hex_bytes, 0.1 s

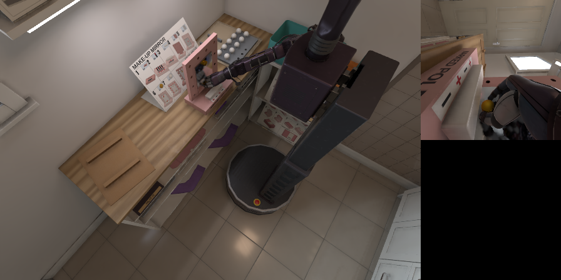R -52 942 790, -73 63 27, -56 -33 -76, 15, tips 13 19 104, 13 57 105, 5 36 60, -8 34 53, -18 33 48. Base. Camera 1817, -3 90 43, 100 4 0

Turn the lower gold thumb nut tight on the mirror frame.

80280480894D805683CFF800800800800800800800800800800800800800800800800800800
